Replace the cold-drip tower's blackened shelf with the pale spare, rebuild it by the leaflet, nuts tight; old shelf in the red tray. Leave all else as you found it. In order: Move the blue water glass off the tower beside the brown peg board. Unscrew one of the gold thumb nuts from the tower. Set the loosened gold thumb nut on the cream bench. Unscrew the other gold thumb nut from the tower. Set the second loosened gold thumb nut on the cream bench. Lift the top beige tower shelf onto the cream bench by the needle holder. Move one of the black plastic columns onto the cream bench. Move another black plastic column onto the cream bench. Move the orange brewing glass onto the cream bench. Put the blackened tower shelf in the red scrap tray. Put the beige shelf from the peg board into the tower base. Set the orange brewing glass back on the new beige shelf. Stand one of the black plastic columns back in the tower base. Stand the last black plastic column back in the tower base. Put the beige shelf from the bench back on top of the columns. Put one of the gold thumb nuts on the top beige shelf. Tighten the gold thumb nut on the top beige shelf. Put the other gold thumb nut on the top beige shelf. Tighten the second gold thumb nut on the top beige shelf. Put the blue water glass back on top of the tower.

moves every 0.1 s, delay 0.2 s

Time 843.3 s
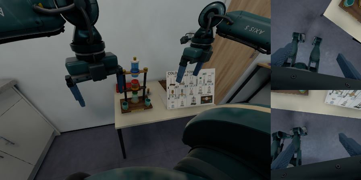C536 R561551337501600501586499550110e615520291 L476550303500600500586500550110e414507261 E469537

hold
E509506
E528518
E547530
E551532
E536523
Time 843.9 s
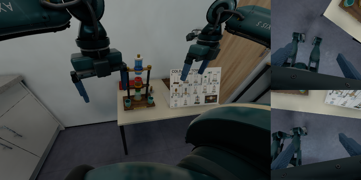C540 R571550332501600501591499542110e620519281 L483549306500600500591500542110e417505269 E474540

hold
hold
hold
hold
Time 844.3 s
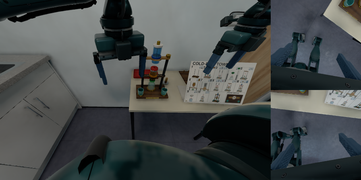C544 R583548323501600501595499531110e626517267 L493547308500600500595500531110e423504280 E482545

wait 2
R500499500 L500499500
R500495500e500495500 L500495500e500495500
R500489500e500488500 L500489500e500488500
R500482500e500482500 L500482500e500482500
R500476500e499478500 L500476500e501478500
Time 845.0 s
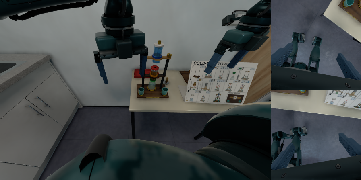C544 R583548323501600501595499531110e626516266 L493547308500600500595500531110e424502280 E482545

R500474500e499476500 L500473500e501477499
R500477500e500478500 L500477500e500478500
R500479500e500479500 L500479500e500479500
R500480500e500479500 L500480500e500479500
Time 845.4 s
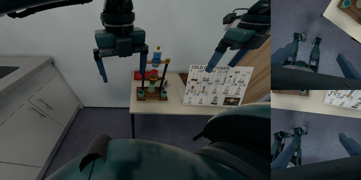C544 R583546323501600501595499531110e626515267 L493545308500600500595500531110e424502280 E482545

R500479500e500480500 L500480500e500480500
R500480500e500480501 L500481500e500480500
R500480500e500480501 L500480500e500479500
R500481500e500480500 L500481500e500480500
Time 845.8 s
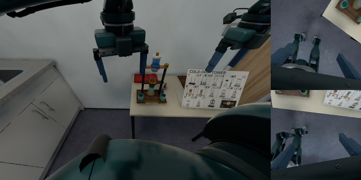C544 R583546323501600501595499531110e626515267 L493545308500600500595500531110e424502280 E482545

R500486500e501483500 L500485500e499483501
R500493500e501490500 L500493500e499490501
hold
hold
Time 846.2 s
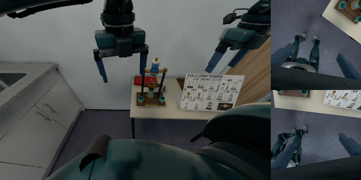C544 R583548323501600501595499531110e626517267 L493547308500600500595500531110e424503280 E482545

R500499500
hold
L499499500
L487498498500498500500
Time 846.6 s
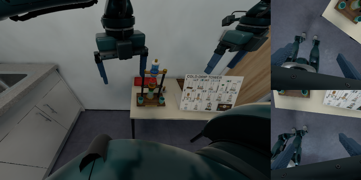C544 R583548323501600501595499531110e626517267 L493547308500600500595500531110e423504280 E482545

L471497496500495500500
L458496495500493500500
L454495494500492500500
L453495494500491500500
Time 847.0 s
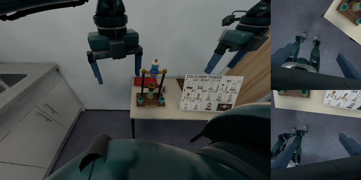C544 R583548323501600501595499531110e626517266 L485546307500600500594500535110e414504276 E482545

L453495494500491500500e464502476
L452495494499492500500e466502474
L452495493499492500500
L452495493500492501500
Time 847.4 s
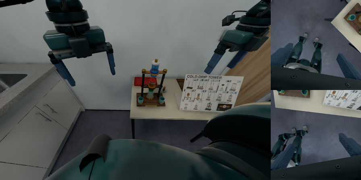C544 R583548323501600501595499531110e626517266 L464544305501600501588499547110e398505266 E482545

L453495494500492501500e474503471
L459496495500492501500e480497471
L468497496500494500500e486497476
L482498498500497500500
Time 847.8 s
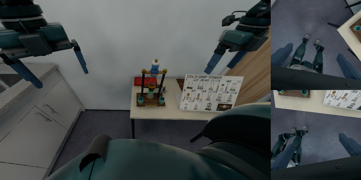C544 R583548323501600501595499531110e626517266 L444542302500600500582500557110e386507254 E482545

hold
hold
hold
L500500500
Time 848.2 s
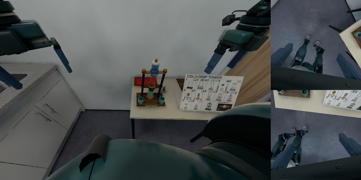C544 R583548323501600501595499531110e626517266 L437541301500600500580500561110e384507251 E482545

R499500500
R497501501500501502500
R494503502500503504500
R491504503501505506500
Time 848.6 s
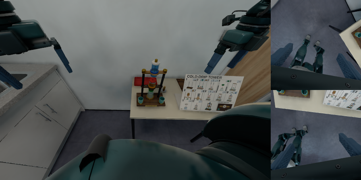C544 R583548323501600501595499531110e626517267 L437541301500600500580500561110e384507251 E482545

R487505504501506507500e501503501
R482505505501508510500e501504501
R478506506500510512500e501507503
R475505506499512514500e501509504
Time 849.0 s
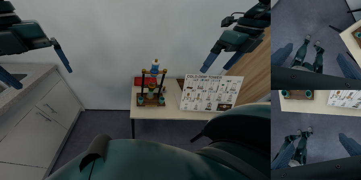C544 R578550325491600502597508523110e627519267 L437542301500600500580500561110e384507251 E482545

R471505507498514517500e501509504 L500499500
R467503507497515519500e502512504
R464501508495517521500
R461498508492519523500
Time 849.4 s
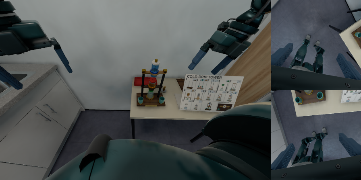C544 R567552328469595504595530504110e627523269 L437542301500600500580500561110e384507251 E482545

R459494509490520524500e500514508
R457490509487521526500e500517509
R457486510483522528500e499515509
R458482511479523529500e499514509
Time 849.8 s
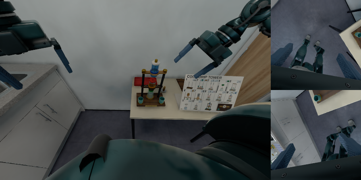C544 R550551331440580506576559473110e627530273 L437542301500600500580500561110e384507251 E482545

R459479512475523530500
R461475513472522530500
R463473515468521531500
R466471517463520533500
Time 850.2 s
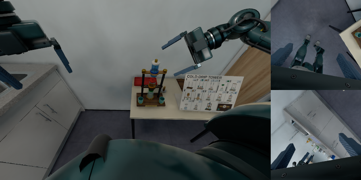C544 R532543336414550510531567433110e626536277 L437541301500600500580500561110e384507251 E482545

R470472519460518533500e493514515 Le500500500
R474473522457516533500e492512517
R477475524454515532500e492510517
R480481526451513532500e491511517
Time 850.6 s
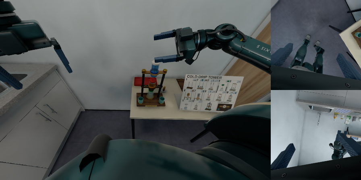C544 R518531344403513519484523404110e623543284 L437542301500600500580500561110e384507251 E482545

R483486526451511532500e489510518
R484492525450509532500
R484497523450507531500
R483503520449505530500
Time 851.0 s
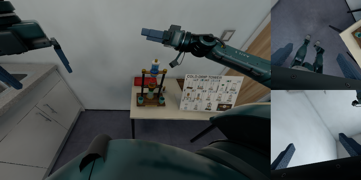C544 R510524355409486538475445420110e619547292 L437541301500600500580500561110e384507251 E482545

R482509517450504528500e484503520
R482514514451505527500e484498520
R482519510452506526500e482498520
R482526506453507525500e482500519
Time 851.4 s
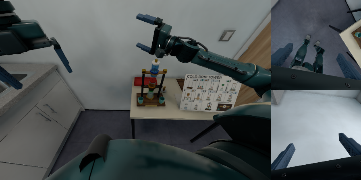C544 R503526363420483557508402482110e612549300 L437542301500600500580500561110e384507251 E482545

R484530503455508523500e482496518
R486533499457510520500e483495517
R488535496458512518500e481493517
R491537493461513516500e482491515
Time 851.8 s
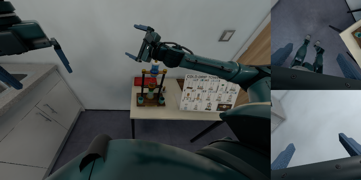C544 R496538366431500572544421543110e604547308 L437542301500600500580500561110e384507251 E482545

R494538490464515513500e481489515
R499537487468517511500e483490513
R503535485472519509500e483491512
R506532484475520507500e481488512
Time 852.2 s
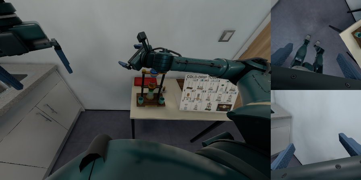C544 R493553362444528578570466563110e596543315 L437541301500600500580500561110e384506251 E482545

R510531484478520505500e482487511
R513526485481521504500e484487509 Le500501500
R516522485485521503500e485489508
R518520485488520501500e485488507 Le500500500
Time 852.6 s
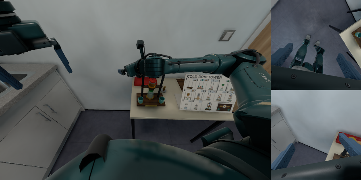C544 R496567356463550578589495546110e589538319 L437541301500600500580500561110e384507251 E482545

R518517486491519500500e487489506
R519513488493519499500e486491505
R519508489495518499500e487487504
R518507490497515499500e491490503
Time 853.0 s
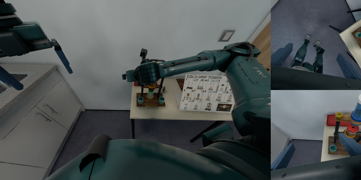C544 R503575349485562577598502517110e584534321 L437542301500600500580500561110e384507251 E482545

R517504492499514499500e492492503
R515503493499512499500e492493502
R512502494500510499500e494494502
R510501495501508499500e493493501
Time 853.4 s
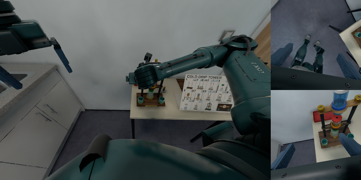C544 R511578345503565576600502495110e580531323 L437542301500600500580500561110e384507251 E482545

R509500496501506499500
R506499498500505499500
R504500499
hold
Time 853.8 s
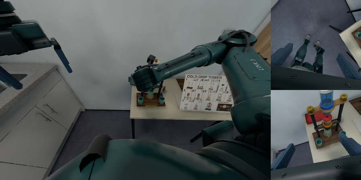C544 R515578343512564576599501484110e578528323 L437541301500600500580500561110e384507251 E482545

hold
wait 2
B499498502
B498494505
B498491507
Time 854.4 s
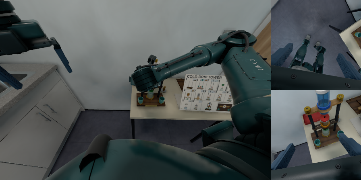C544 R516578343514565575598500482110e578528323 L437541301500600500580500561110e385507250 E482545

B497489509
R500500500 B496486511
B495483514
B494481515
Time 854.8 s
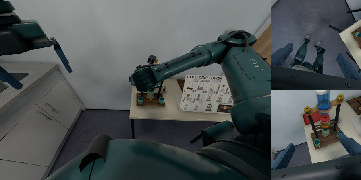C544 R516578343514565575598500482110e578528323 L437541301500600500580500561110e385507250 E482545

B493479517
B493476520
B493474522
B492472523
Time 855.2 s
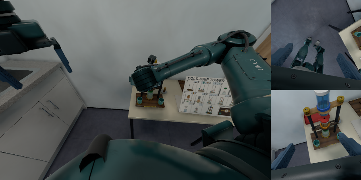C544 R516578343514565575598500482110e579528324 L437541301500600500580500561110e386507250 E482545

B491470524
B491468526
B491466528
B490465529
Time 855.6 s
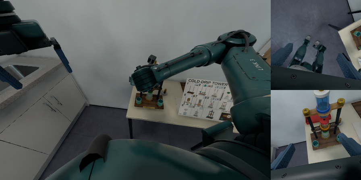C544 R516578343514565575598500482110e579528324 L437541301500600500580500561110e386507250 E482545

B490464530
B489463531
B489461531
B489460532
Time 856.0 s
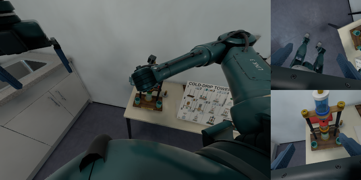C544 R516578343514565575598500482110e579528324 L437541301500600500580500561110e386507249 E482545

B489459533
B489459534
B489459533
B488459533
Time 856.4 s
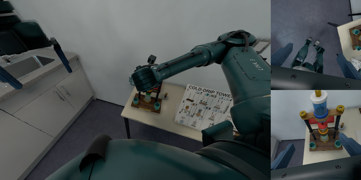C544 R516578343514565575598500482110e579528324 L437541301500600500580500561110e386507249 E482545

B488461533
B489461533
B490461532
B489461532
